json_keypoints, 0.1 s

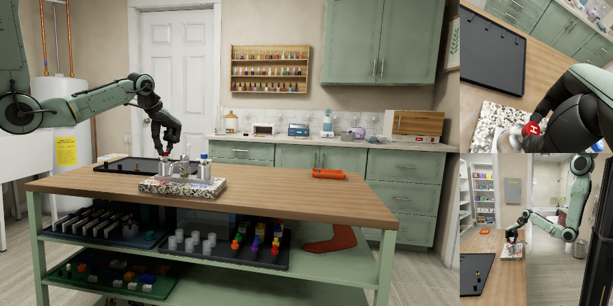R 533 -125 963, 0 1 -100, 99 -14 0, 8, tips 19 37 148, 21 74 150, 8 54 76, -14 52 67. Base. Camera -340 -804 1143, 89 42 -17, 43 -90 2
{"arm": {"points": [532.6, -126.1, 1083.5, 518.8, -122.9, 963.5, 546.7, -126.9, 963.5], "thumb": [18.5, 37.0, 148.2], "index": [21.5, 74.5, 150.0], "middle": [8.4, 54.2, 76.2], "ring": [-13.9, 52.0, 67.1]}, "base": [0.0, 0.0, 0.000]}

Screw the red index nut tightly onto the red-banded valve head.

{"arm": {"points": [531.6, -124.9, 1083.4, 522.3, -121.2, 963.4, 541.0, -128.3, 963.4], "thumb": [22.7, 57.1, 142.0], "index": [24.7, 52.9, 142.2], "middle": [8.3, 53.4, 76.7], "ring": [-13.8, 52.1, 67.0]}, "base": [0.1, 0.0, 0.000]}
